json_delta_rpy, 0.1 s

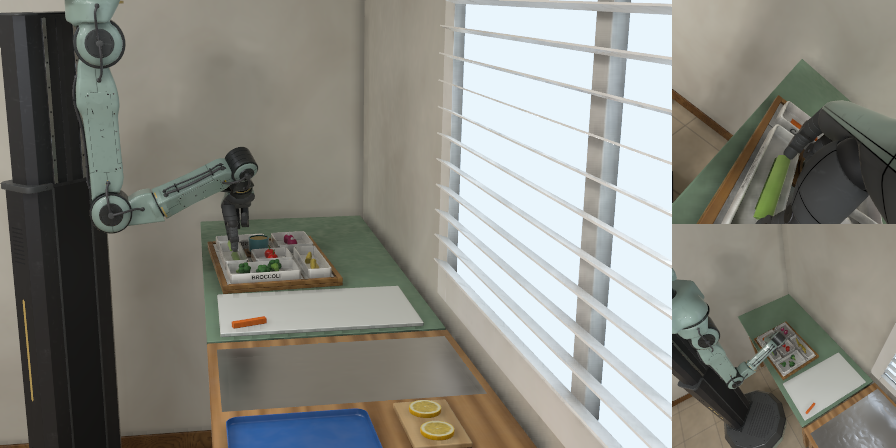R 195 319 83, 2 0 -100, -73 69 -1, 52, tips 19 7 149, 20 104 150, 8 53 81, -13 50 71. Base. Camera 1802 -1480 743, -56 79 -25, 82 57 0

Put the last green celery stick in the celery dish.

{"arm": {"position": {"x": -2.5, "y": 0.7, "z": -13.2}, "grip": 0.32}}
